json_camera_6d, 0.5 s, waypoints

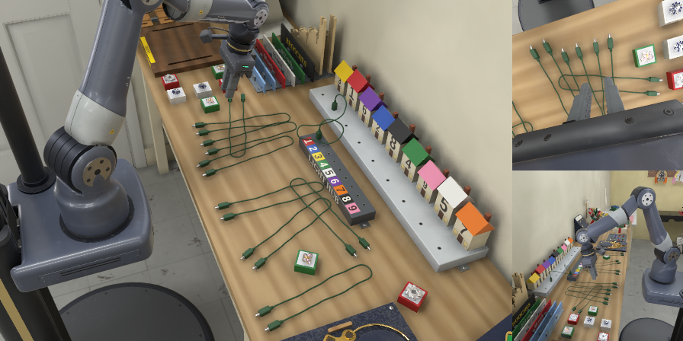R -72 -206 1444, -26 72 64, -36 -69 63, 22. Base. Camera 1848, 0 -72 -70
{"arm": {"position": [-0.072, -0.206, 1.444], "rotation": [-0.898, 0.064, -0.436, -0.357, -0.686, 0.634], "gripper": 0.022}, "base": [0.000, 0.000, 0.000]}

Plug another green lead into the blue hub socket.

{"arm": {"position": [-0.107, -0.147, 1.494], "rotation": [-0.789, -0.229, -0.570, -0.301, -0.664, 0.684], "gripper": 0.022}, "base": [0.000, 0.000, 0.000]}
